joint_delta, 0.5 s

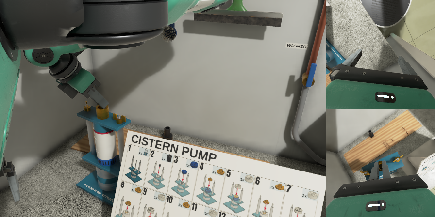R joints 86 45 -110 126 58 -105 -26, 464 -283 1083, 21 -54 -82, -94 -35 0, 10. L joints 13 10 -54 116 18 -115 61, 347 3 942, 0 0 -100, 0 100 0, 110. Torso joints 836. Base. Camera -203 -198 1402, 83 -32 -46, -36 -93 0

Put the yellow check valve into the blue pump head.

R499501501498504504496513 L501500501499501500500500 B500500500
